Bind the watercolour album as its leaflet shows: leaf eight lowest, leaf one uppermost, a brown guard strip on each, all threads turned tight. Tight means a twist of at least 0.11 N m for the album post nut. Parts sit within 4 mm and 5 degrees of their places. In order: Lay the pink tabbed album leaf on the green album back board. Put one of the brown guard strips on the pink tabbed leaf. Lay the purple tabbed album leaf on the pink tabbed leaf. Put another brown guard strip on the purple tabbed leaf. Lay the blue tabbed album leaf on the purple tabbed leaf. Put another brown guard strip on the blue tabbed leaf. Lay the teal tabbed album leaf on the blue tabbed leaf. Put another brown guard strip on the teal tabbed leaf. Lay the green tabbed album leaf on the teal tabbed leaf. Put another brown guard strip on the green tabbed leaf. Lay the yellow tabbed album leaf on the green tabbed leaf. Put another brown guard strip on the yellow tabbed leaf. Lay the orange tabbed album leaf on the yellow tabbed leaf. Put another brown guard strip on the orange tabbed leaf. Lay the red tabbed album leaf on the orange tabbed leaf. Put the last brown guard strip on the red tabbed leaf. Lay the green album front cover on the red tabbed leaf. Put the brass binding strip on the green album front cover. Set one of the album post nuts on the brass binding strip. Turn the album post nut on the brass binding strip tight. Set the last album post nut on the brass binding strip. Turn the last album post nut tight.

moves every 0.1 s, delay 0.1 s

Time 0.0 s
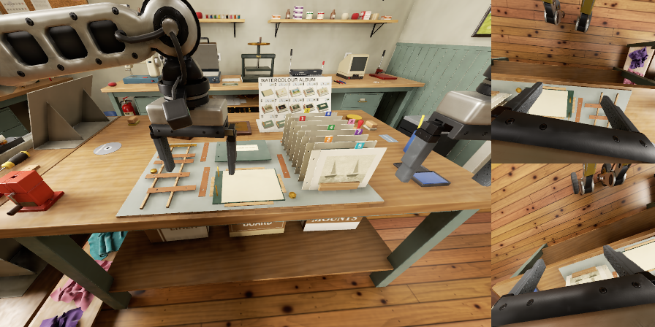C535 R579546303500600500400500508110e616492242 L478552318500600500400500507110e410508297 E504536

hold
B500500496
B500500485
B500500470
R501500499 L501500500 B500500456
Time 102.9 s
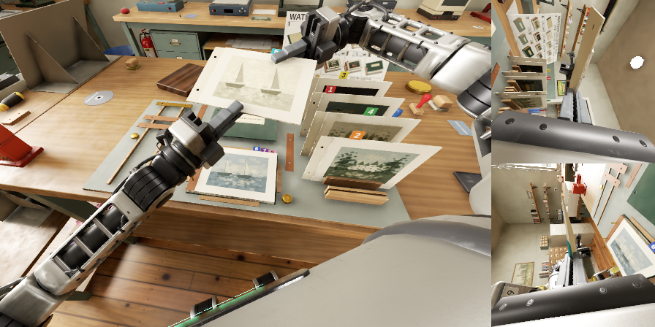C551 R515540353411521460510596527003e598533311 L497549326569473568490404472003e411587241 E480552

L500500499500500500500
hold
hold
R500500501500500500527
hold
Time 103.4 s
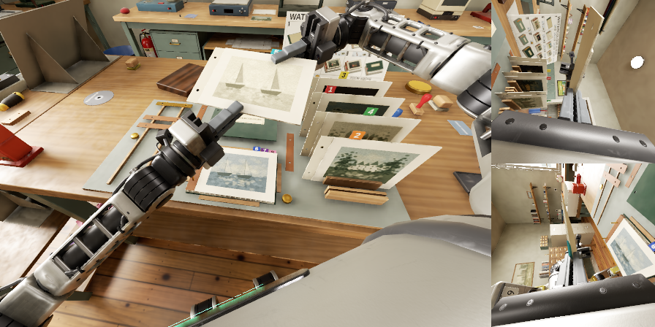C551 R515540353411521460510596527018e598533311 L497549326569474568490404473003e411587241 E480552

R500500500
hold
R502499500
R511497505
R522495510
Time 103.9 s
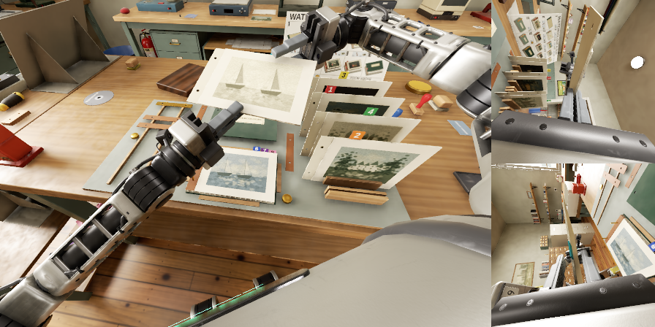C551 R516540353411521460510596527030e598533311 L497549326569474568490404473003e410587241 E480552

R531493512502499500500
R534493511506499499500 L500501500
R522496501511498497500 L498506496498498500500
R508499491515498496500 L497512491496497500500
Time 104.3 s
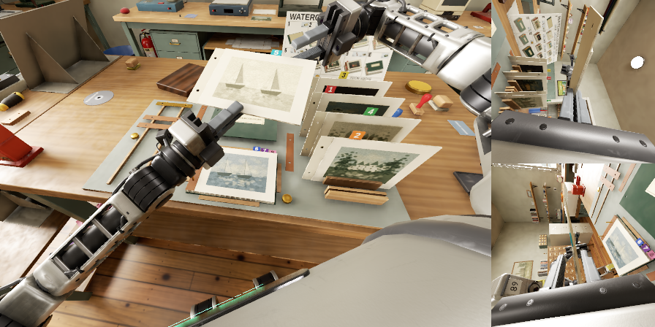C551 R529537357411524461511594534030e599531310 L497550326568474568490404473003e411588240 E480552

R501500486517498496500 L495517486495496500500e508513473
R500500486518497496500 L493522483493496500500e510514466
R500501487518497496500 L492527481492495500500e510513461
R500501487517498496500 L492529480491494500500e511511459
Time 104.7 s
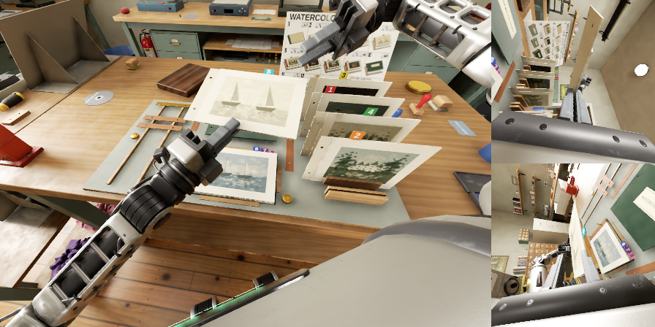C551 R530537351415541467515579560030e605529305 L494560318563483576492402484003e414593225 E480552

R500500487517498495500 L492529479491494500500e512508458
R501500487518497495500 L492529480492494500500e511505459
R501501487518497496500 L493529483493495500500
R500500488517498496500 L495527486494496500500
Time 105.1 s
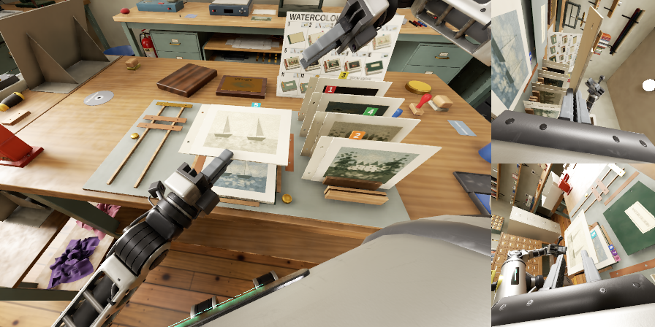C551 R530537346419554475517561577030e610527299 L491572310557492582493400495003e419596208 E480552

R500499488517498496500 L497524491496497500500
R501500488517497496500 L498522495
R501500488517497496500 L499520498499500499500
R500499488517498496500 L500517499
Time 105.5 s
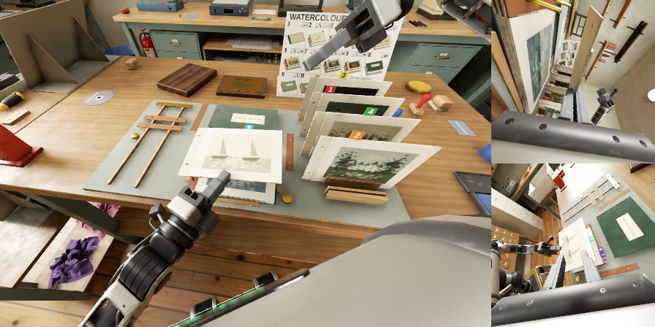C551 R530537340424565490517534593030e614526293 L490583307554496584493400500003e421595201 E480552

R500499489516498496500 L500513500500500500500
R501500490515498497500 L500509500
R501500491513498497500 L500504500
R501499492511498497500
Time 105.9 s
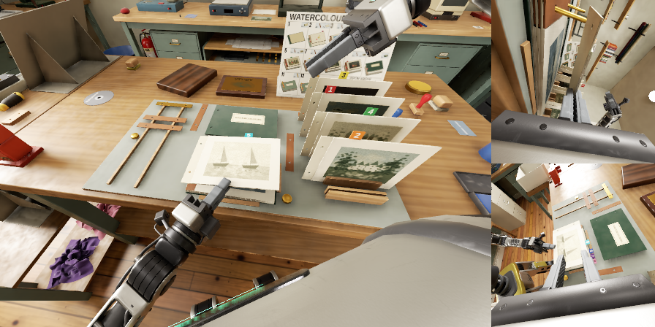C551 R530537335428570504515511598030e618525286 L490587307554496584493400500003e421595200 E480552

R500499494508499498500
R500500496506499499500
R500500498
R500500499501500500500
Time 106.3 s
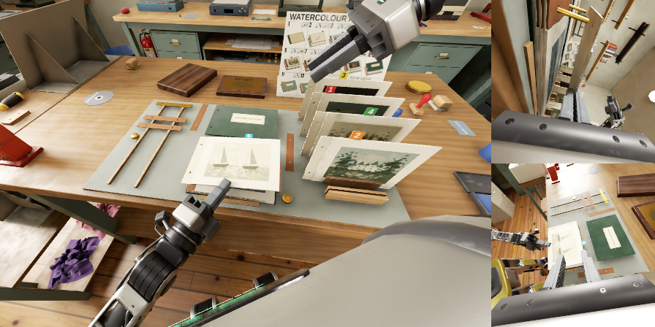C551 R530537333430571509514501599030e619525284 L490587307554497584493400500003e421595200 E480552

hold
hold
L500501501
L499502502
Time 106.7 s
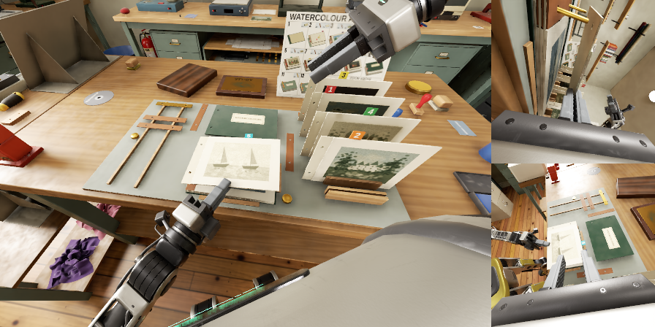C551 R530537333430570510514500599030e619525284 L490588307554497584493400500003e421595200 E480552

L499502502
L499502502
L500503502
L500503501
